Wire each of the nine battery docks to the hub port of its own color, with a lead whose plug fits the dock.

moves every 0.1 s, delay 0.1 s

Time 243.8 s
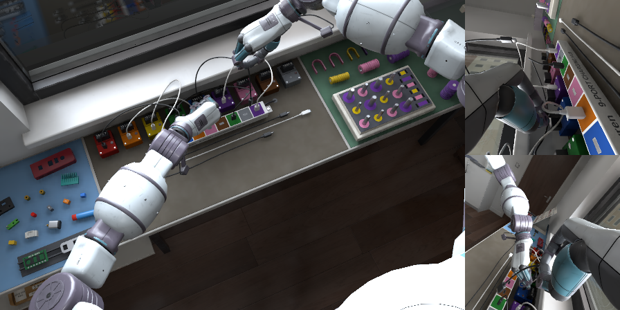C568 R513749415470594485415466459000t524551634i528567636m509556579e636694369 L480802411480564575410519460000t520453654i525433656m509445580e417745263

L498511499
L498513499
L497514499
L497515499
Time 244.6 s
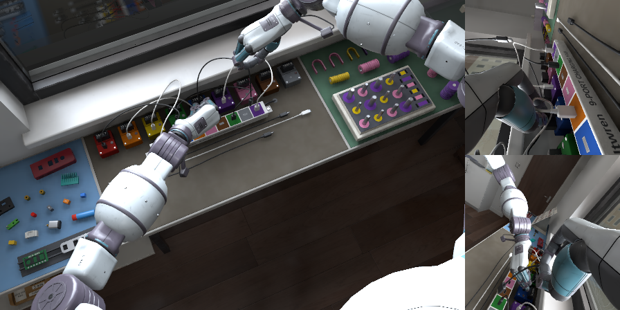C568 R513749415470594485415466459000t524551634i528567636m509556579e636694369 L480805411481563575410520460000t517450653i524430656m509445580e418746263

hold
hold
R499499503
R498498503
hold
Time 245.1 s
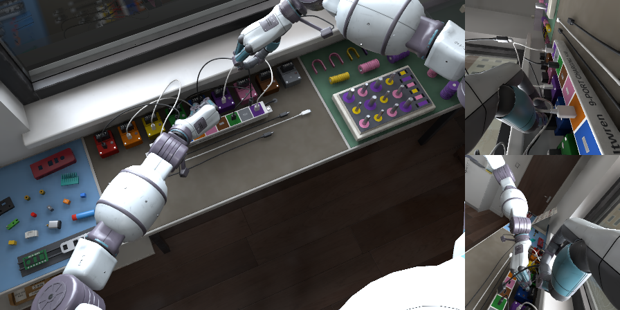C568 R513750415470594485415466459000t524551634i528567636m509556579e636694369 L480805411481563575410520460000t517450652i524430657m509445580e418746263

hold
hold
L499505500t505495499i502512497
L500500501t504503500i501503498m500501504
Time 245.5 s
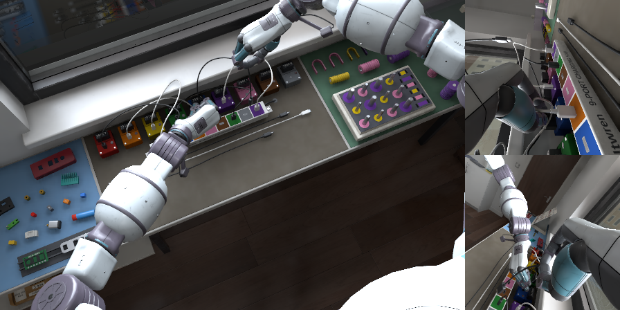C568 R513749415470594486415466459000t524551634i528567636m509556579e636694369 L480805411481563575410520460000t517450652i524430657m509445580e418746263

L500499502t503512501i499492499m500500507
L499499501t503515500i499487499m500500507
Lt502514500i498484498m500500508
L501498498t501507500i499491499m500500503
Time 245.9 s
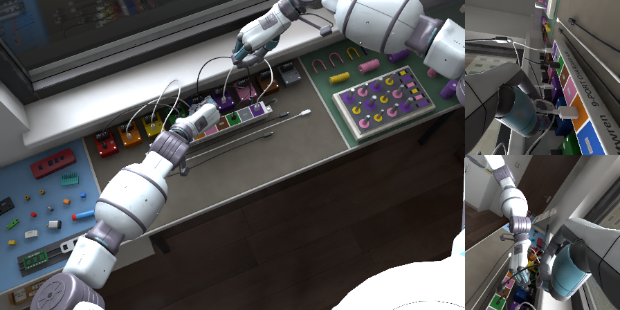C568 R513749415470594486415466459000t524551634i528567636m509556579e636694369 L480804411480564574410519460004t521459653i524426656m509445586e418746263

L503493491i499498500m500500503
L505486483i500501500m500500503
R500502500 L509479474499500500500
L512474469i500501500
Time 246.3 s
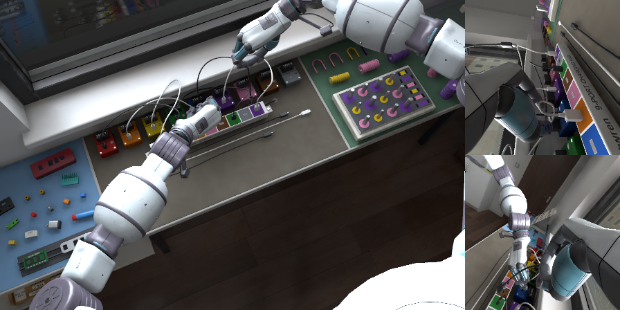C568 R513749415470594486415466459000t524551634i528567636m509556579e636693369 L481800408480564574410519460015t522466653i523417655m509446591e416746260

L516471464499500500500
R500502499 L519469462499500501500
R498502493500503500500 L520468462499500501500
R496502485500507500500 L520468462
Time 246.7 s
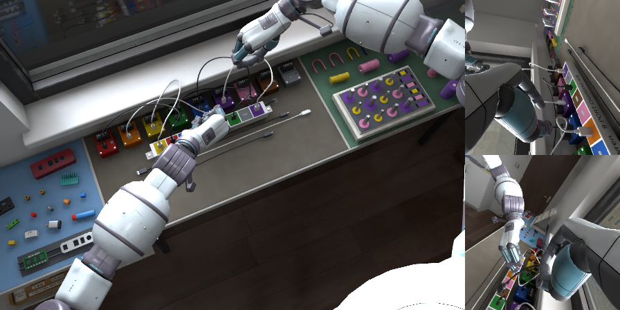C568 R513749415470594486415466459000t524551634i528567636m509556579e636693369 L487787393479564574410518460014t522467653i523418655m509446593e413748249

R494502475500510500500 L520469460499500500500
R492501467500513500500e527491491 L520469458
R491501463500515500500e527487491 L520472456499500501500
R490501462500515501500e524484492 L518475455
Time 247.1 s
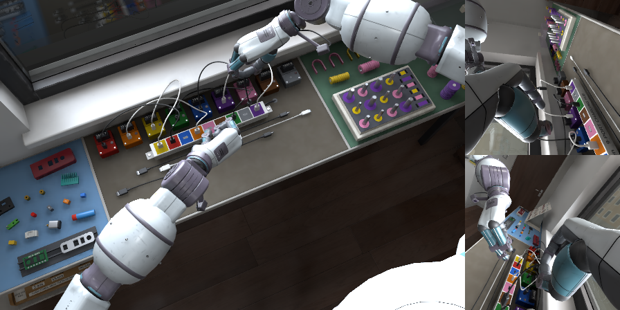C568 R510750406468594490410467471000t524551634i528567636m509556579e645692366 L496773376479565573410517459014t522467653i523418655m509446593e411749240

R490503462500515501500 L517481455499500500500
R490502464500515501500 L515484457499500500500
R491500468500513501500 L512488467
R492501472500511500500e498466501 L508494477
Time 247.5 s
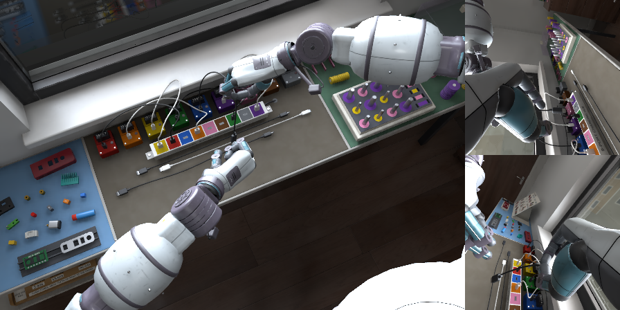C568 R506750391467594498406467492000t524551634i528567636m509556579e653682364 L503763357478565573410516459014t522467653i523418655m509446593e409749232

R493501477499509500500e492465502 L505497485
R494501482499507500500e491470502 L502499492
R496500487500505500500e494482501
R498502491500503500500e497494501
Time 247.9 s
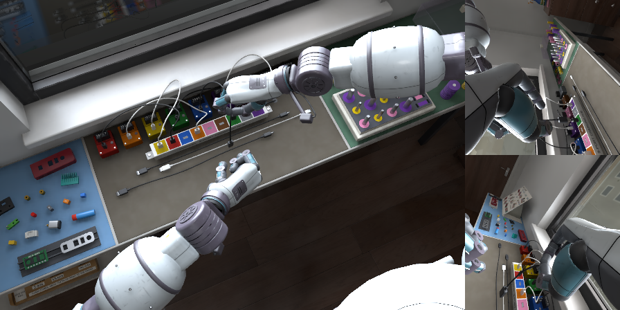C568 R503750381466594503406466506000t524551634i528567636m509556579e651668364 L505761350478565573410516459014t522467653i523418655m509446593e409749228

hold
hold
hold
hold
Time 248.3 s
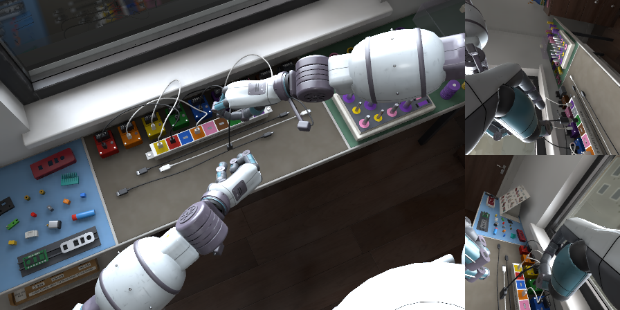C568 R503751379466594504406466508000t524551634i528567636m509556579e650667364 L505761350478566572410516459014t522467653i523418655m509446593e409750229

hold
R500501499
R501501498 L501501500
R501501498
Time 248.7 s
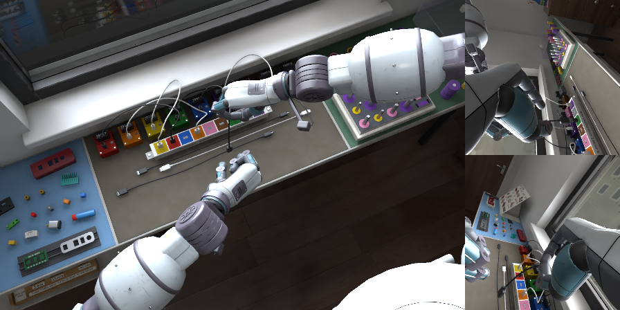C568 R502751379466594504406466508000t524551634i528567636m509556579e650667364 L505761350478566572410516459014t522467653i523418655m509446593e409750229

hold
hold
R500501500
hold
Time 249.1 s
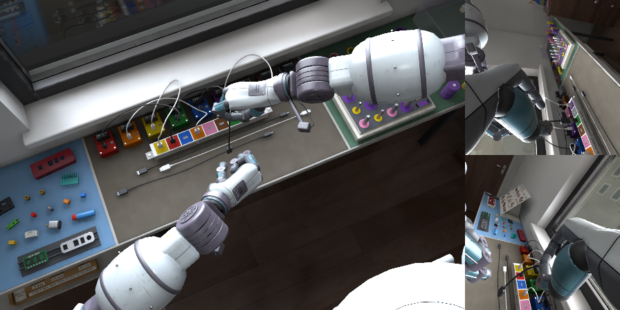C568 R503751378466594504406466508000t524551634i528567636m509556579e651667364 L505761350478566572410516459014t522467653i523418655m509446593e409750229

hold
hold
L499505505
L499511512499500501500
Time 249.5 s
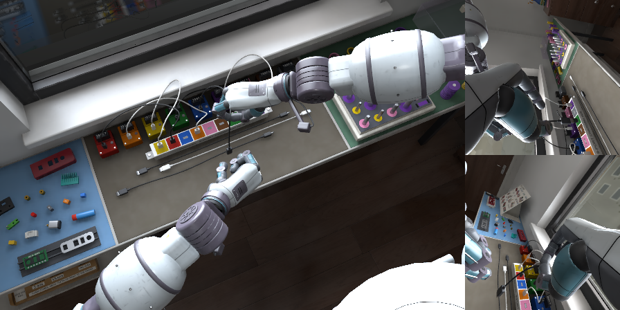C568 R503751378466594504406466508000t524551634i528567636m509556579e651667364 L505761350478566572410516459014t522467653i523418655m509446593e409750229

L499516518498500501500
L499518521498500501500
L499516519499500501500
L500512513
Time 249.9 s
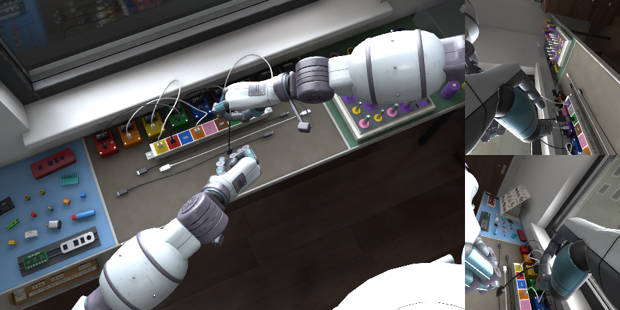C568 R503751378466594504406466508000t524551634i528567636m509556579e651667364 L505768356478567571410514459014t522467653i523418655m509446593e411752233

L500506506
hold
hold
hold
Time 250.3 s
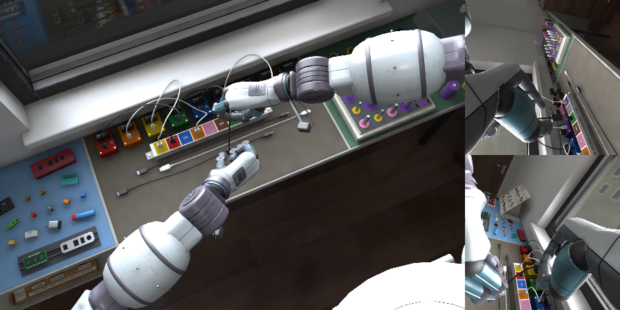C568 R503751378466594504406466508000t524551634i528567636m509556579e651667364 L505771360477567571410513459014t522467653i523418655m509446593e412753235

L498503506t500498500i500502500
L496506512t500495500i501505500
L496506512499500500500i501506500
L497505509t500496500i501506500
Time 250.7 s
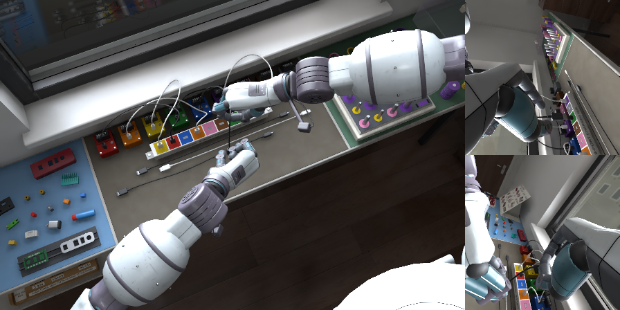C568 R503751378466594504406466508000t524551634i528567636m509556579e651667364 L504772362477567571410513459011t522465653i523420655m509446593e412753236

L498502506t500496500i501505500
L499501503t499496500i500505500
Lt499496500i500505500
L500500501t500496500i501505500
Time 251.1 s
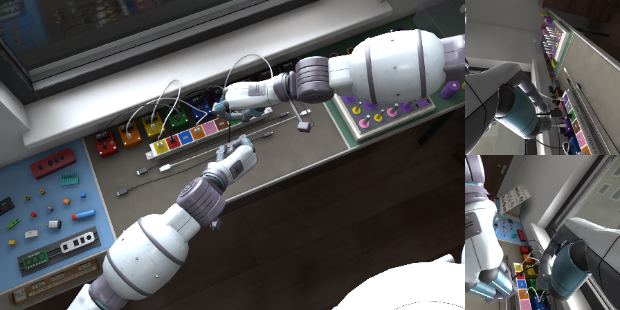C568 R503751378466594504406466508000t524551634i528567636m509556579e651667364 L503773365477568570410513459003t522459653i524427655m509446593e413752238

Lt500496500i501506500
Lt500495500i501506500
Lt500495500
Lt500499499i500502499
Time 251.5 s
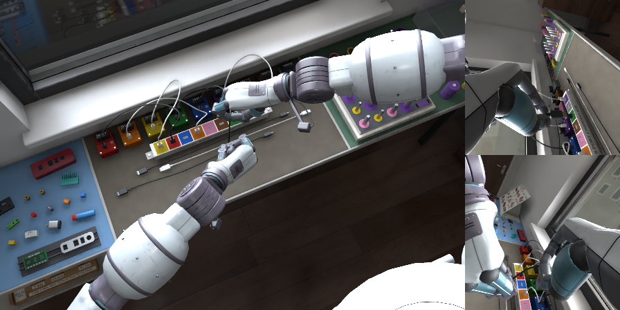C568 R503751378466594504406466508000t524551634i528567636m509556579e651667364 L503773365477567570410513459000t521455653i525432656m509446593e413752238

Lt501494498i501507498m500500499
Lm500500496
R498501501 L498501500t500495499
R490507504499497501500e489506505 L490504503m500500496
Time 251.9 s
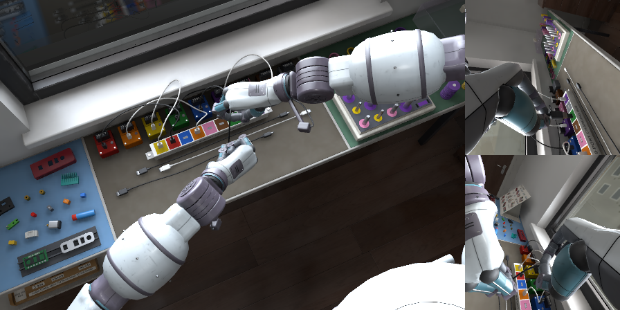C568 R503751378466594504406466508000t524551634i528567636m509556579e651667364 L503773365477567570410513459000t522455653i525434655m509445591e413752238

R480513508499494502500e483521509 L481508507501501500500m500500497
R474517512500493502500e482540509 L475510511501502499500m500500497
R472518514500492502500e483553507 L473512512501502499500
R473515515500492503500e481553504 L473509512501502499500
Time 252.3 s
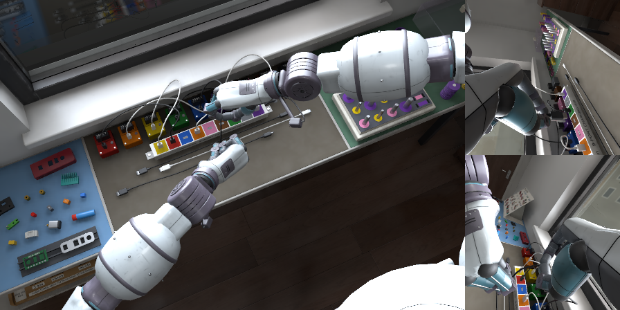C568 R495756380465594500406465502000t524551634i528567636m509556579e645676367 L497776368478567571409513460000t522455654i525434655m509445587e410749236

R471518515500491503500e476556503 L472512511501503499500
R466521517500490504500e467557502 L467512514501503499500t500494498i501506498m500500499
R462525521500489504500 L465516517501503499500t500493498m500500498
R463526528500488504500 L466516525
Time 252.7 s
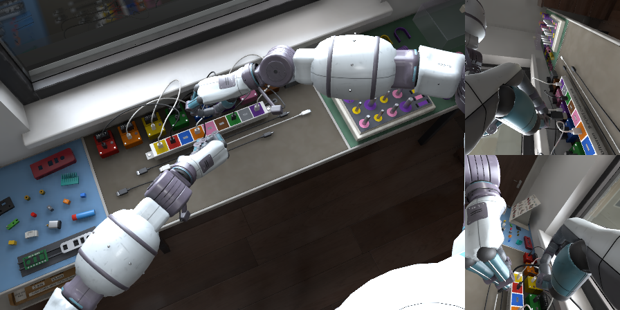C568 R482763387461592494409461489000t524551634i528567636m509556579e633700369 L484781373482566573408515463000t522455654i525434655m509445586e404741234

R467527532500488503500 L470518529501501500500i501507498
R475526531500489503500e448532496 L477521528m500500499
R482521527501490504500e453521496 L484522523
R490516517501492503500 L492522514t500492498i501507498m500500499
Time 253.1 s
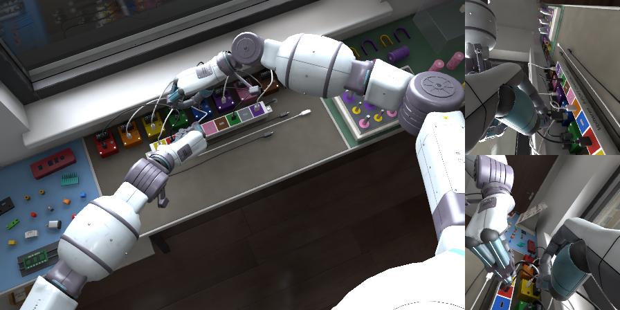C568 R468774399459590485414456473000t524551634i528567636m509556579e611719368 L472789384483565574407516466000t522455653i525435655m509445584e401734240

R494512508500495502500 L498519506i501507498m500500499
R498506503 L499511501t500491498i501508498m500499498
L500503500
R501499500501500499500
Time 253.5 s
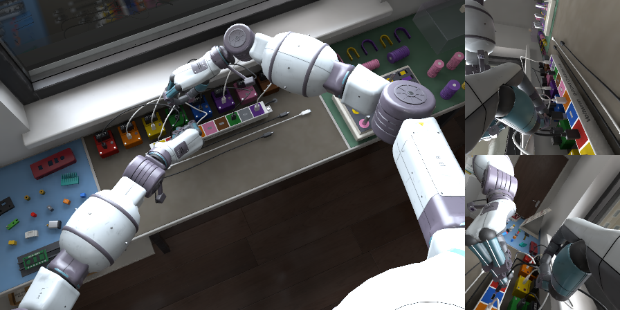C568 R465779403456588481419453466000t524551634i528567636m509556579e600724366 L469797388484565574407516466000t522455654i525435655m509445582e402734245

Lm500500499
R500501500 Li502510497
hold
R500501500 L500500500500500499500
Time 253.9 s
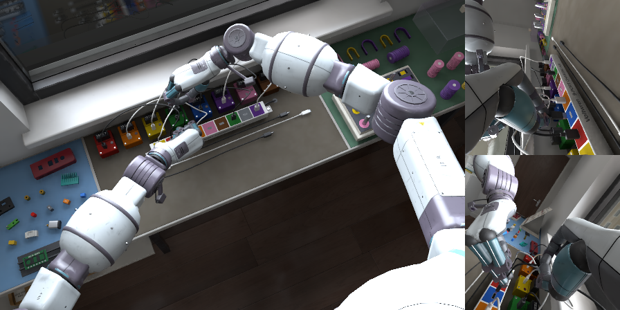C568 R465779403457589482418454466000t524551634i528567636m509556579e600724366 L469797388483565574407516466000t522454654i525434656m509445581e402734245

R500501500 L500501500500499498500t500491497m500500499
R500502500 L500502500500498497500t500490497
R500502500 L500503500501498497500i501510497m500500499
R500503500 L500503500501498497500m500500499
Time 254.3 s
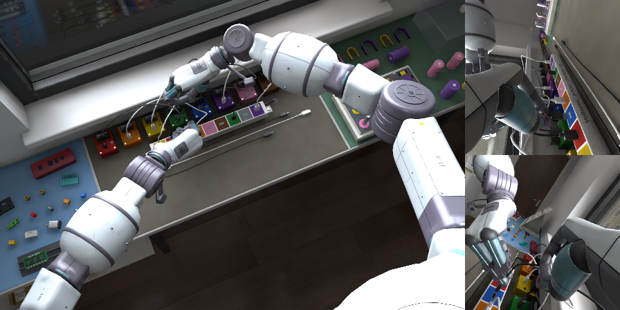C568 R465779404457589482418454466000t524551634i528567636m509556579e600724366 L469798388484566574408518464000t522454654i525435655m509445580e403735244

R500503500 L500503500501498497500
L500502501501498498500
R500502500 L500503500501498498500
R500503500 L500502500
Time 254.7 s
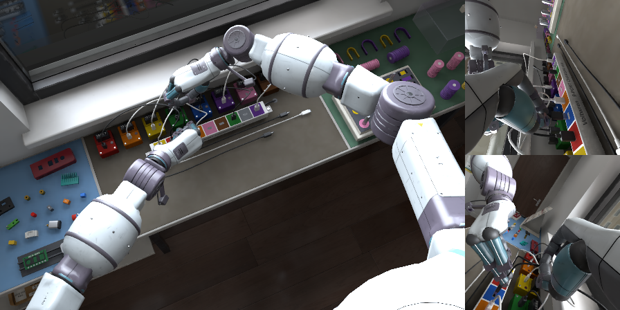C568 R465780404457589482418454466000t524551634i528567636m509556579e600724366 L469799389485565574410522462000t522454654i525435655m509445579e404738242

R500505500 L500505500
R500506500 L499505501
R500507500 L499507500
R500506500 L498508499
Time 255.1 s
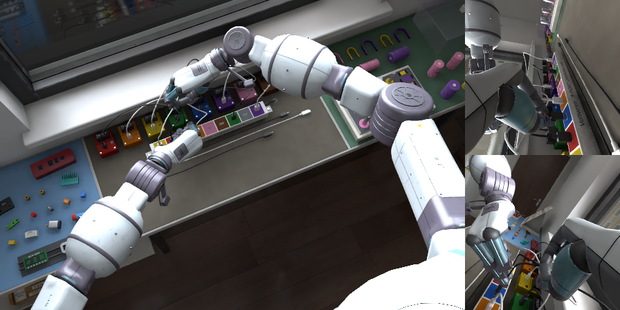C568 R465782404457589482418454466000t524551634i528567636m509556579e599725365 L469800389485565574411523461000t522454654i525435655m509445579e405740242

R500504500 L498510499
L497512499
L497514499
L497514499
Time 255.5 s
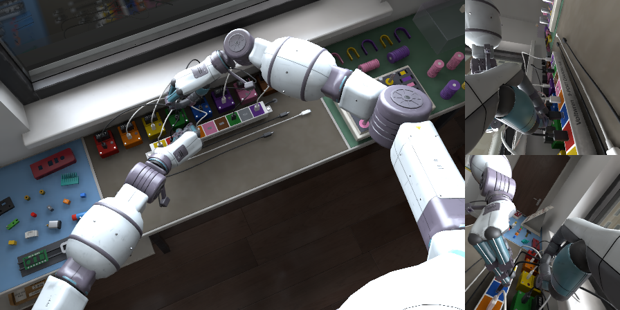C568 R465784403457589482418454466000t524551634i528567636m509556579e599726365 L469802389485564575411524461000t518453653i525434656m509445579e405740242

L497516498
L497516498
hold
hold
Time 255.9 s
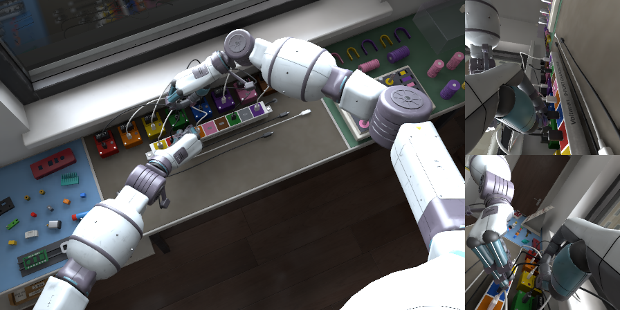C568 R465784403457589482418454466000t524551634i528567636m509556579e599727365 L469804388485564575411525462000t516451652i524432656m509445579e406741242

L496512500
hold
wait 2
R498499504
hold
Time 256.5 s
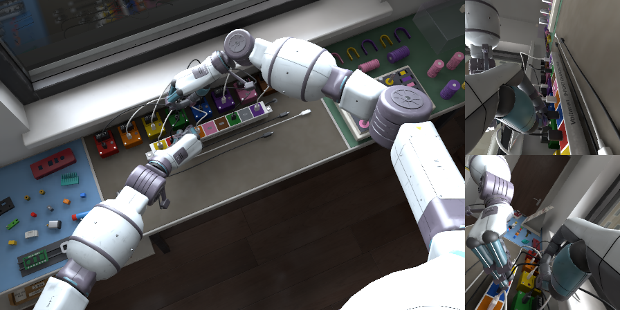C568 R465784403457589482418454466000t524551634i528567636m509556579e599727365 L469804388485564576411525462000t516451652i524431656m509445579e406741242

hold
R498500502
hold
L496511500
Rt501505501i501495501m500500502 L498507500t505497499i501509497m500500502
Rt499487512i497515514m500499507 L500501500t505504500i500499499m500501507
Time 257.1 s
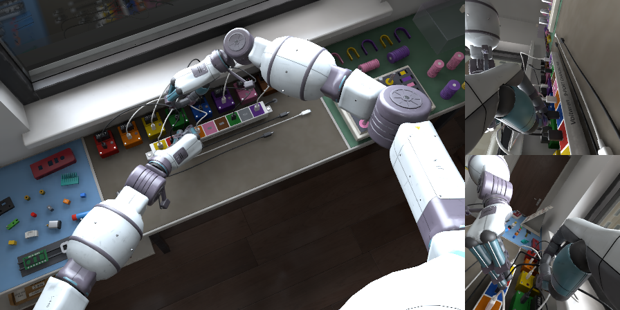C568 R465783404457589482418454466000t524551634i528567636m509556579e598726365 L469804388485564575411525462000t516451652i524431656m509445579e406741241

Rt498466518i494535518m500499513 L501500500t505510501i499490500m500501511
Rt497462515i495534513 L500499501499500500500t504510501i499491499m500499509
Rt500472507i497524505m500500507 Lt503509501i499492499m500500507
Rt500487502i499510501 L500499499i500497499m500500503
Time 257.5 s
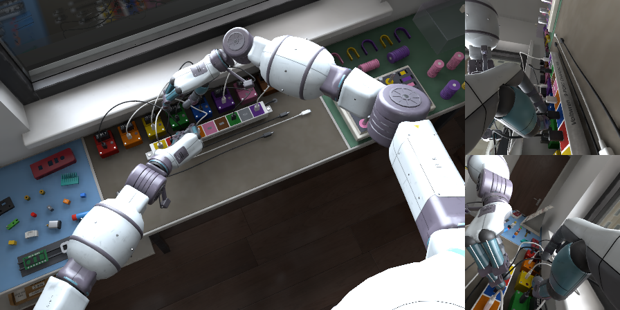C568 R464783404457589482418454466032t523523652i523596654m509554590e598726365 L469804388485565574411524461003t521459653i524424656m509445589e406741241

R500501499501500498500t499495500 L502494492t500501500i500499500
R500499499502500494500 L503487484m500500501
R500496499504500492500 L505481474500500501500t499499500
R500496499504500491500e497477509 L508478466499500502500
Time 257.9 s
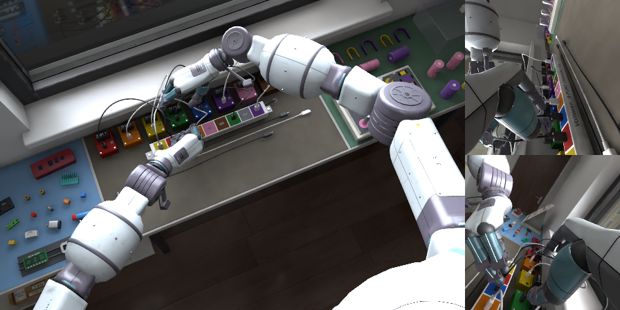C568 R465783404461590483417457465049t522510653i522606655m509554593e598724366 L470800385485565574411524461008t522463653i523422655m509446592e405741238

R500496499504500490500 L510476460499499502500
R500495500504500490500 L510474456499499503500
R500496500504500490500 L506475453499498503500
R499497499504500490500 L500476453498496503500
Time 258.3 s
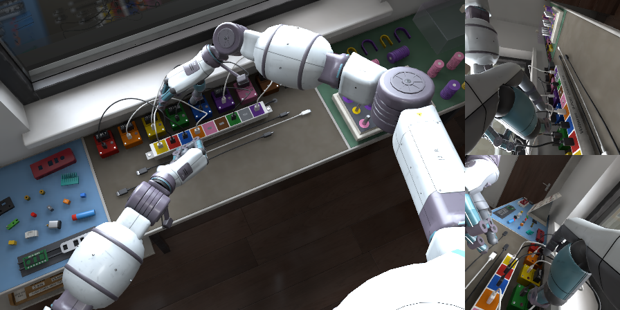C568 R465781405473596489412471463050t521510653i522606655m509554593e597714369 L473789369482565573411520460008t521462653i523422655m509446593e403743223

R499496499504500490500 L488481455499494503500
R499496499504500490500 L476486457499492502500
R500493500503500491500 L465492461499489501500
R500489500503499492500 L459495466500488500500
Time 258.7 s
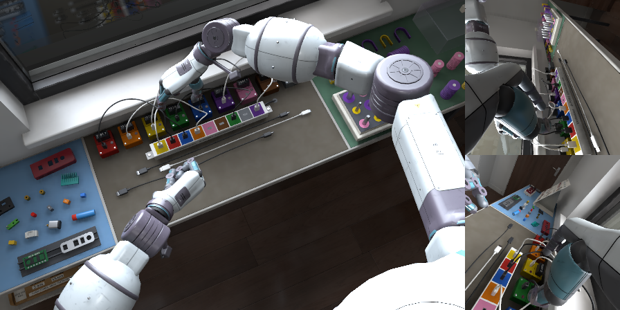C568 R466779405488599495408487462050t521510653i522606655m509554593e593706372 L468780349473566570414516452008t521462653i523422655m509446593e401739204

R502483501502499495500e496478503 L457498469500487500500
R502477501501500498500 L457498470500487500500
R503474501 L457498470500487500500
R504475500 L456498469500487501500e496467465
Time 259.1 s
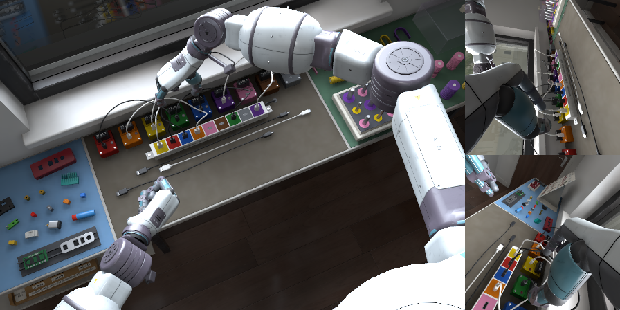C568 R467771405495600499408495461050t521510653i522606655m509554593e591697373 L450778335461566564424516437008t521462653i523422655m509446593e400730184

R504469501 L456498469500487501500e491454473
R504463501 L455497470500487501500e487442482
R506457497 L456498470500487500500e486435489
R508455494 L458498471500487500500e485428500
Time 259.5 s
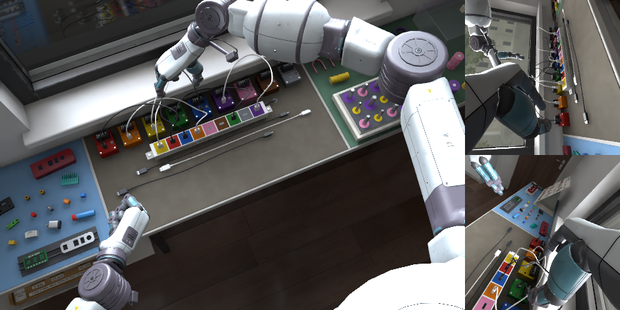C568 R468757405495600499408495461050t521510653i522606655m509554593e595690374 L430776322450566556436516424008t521462653i523422655m509446593e396710172

R508458496 L466497476500489501500e488436508
R506469497 L474498482500492501500e492451510
R503487498 L485501490499495500500e496473508
hold
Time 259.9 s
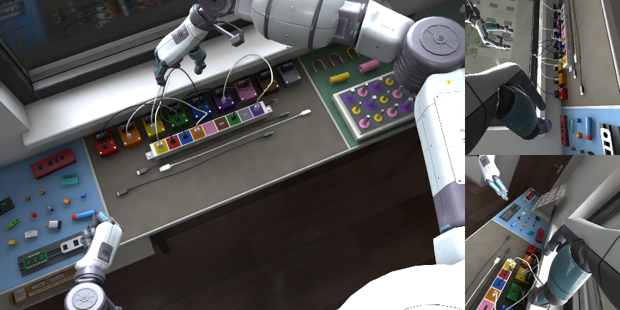C568 R472741403495600499408495462050t521510653i522606655m509554593e600680375 L416775311442566548448516416008t521462653i523422655m509446593e391683174

R499499500 L498500500
hold
hold
hold
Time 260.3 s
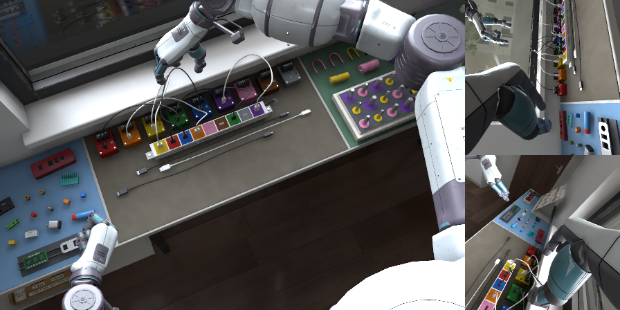C568 R471739403495600498408495461050t521510653i522606655m509554593e600680375 L414776310441566547450515415008t521462653i523422655m509446593e391680175

hold
R501502499 L500500500
R501502498
hold
